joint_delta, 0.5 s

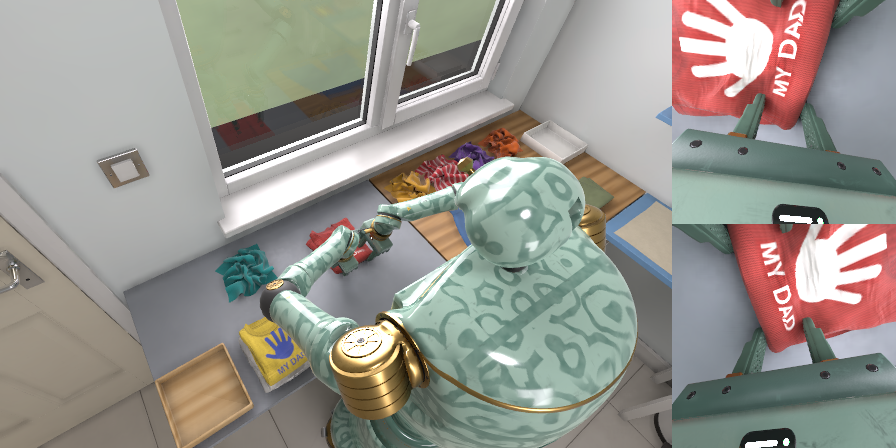R joints 60 29 -94 86 -144 66 139, 456 -107 19, 16 16 -97, 99 -2 16, 47. L joints 58 11 -91 75 -152 74 143, 452 -2 19, 17 -14 -98, -99 -4 -17, 47. Torso joints 385. Base. Camera -38 389 1049, 50 -36 -79, -54 -84 5

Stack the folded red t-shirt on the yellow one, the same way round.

R500492503483506495491492 L499492504479506492490491 B500500500
